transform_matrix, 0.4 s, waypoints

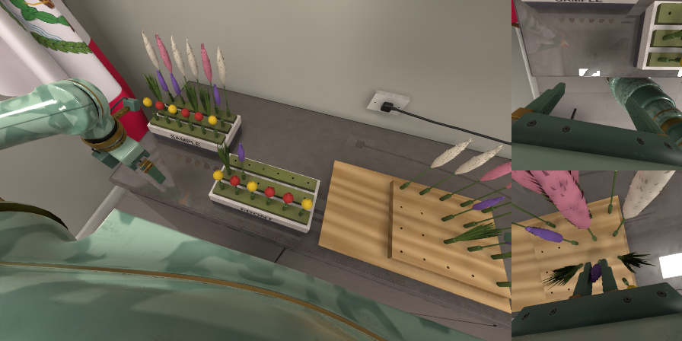R 395 -524 155, 35 -1 -94, -3 -100 0, 16. L 276 373 203, 6 -1 -100, -24 -97 0, 110. Base. Camera 113 21 642, 48 16 -86, 31 -95 0
right matrix: 0.937 -0.028 0.349 0.395 -0.026 -1.000 -0.010 -0.524 0.349 0.000 -0.937 0.155; gripper: 0.016
left matrix: 0.968 -0.243 0.065 0.276 -0.242 -0.970 -0.015 0.373 0.066 -0.001 -0.998 0.203; gripper: 0.110
base: 0.000 0.000 0.000

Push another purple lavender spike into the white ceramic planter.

right matrix: 0.937 0.008 0.350 0.389 0.008 -1.000 0.000 -0.510 0.350 0.003 -0.937 0.299; gripper: 0.010
left matrix: 0.968 -0.243 0.065 0.276 -0.242 -0.970 -0.015 0.373 0.067 -0.001 -0.998 0.203
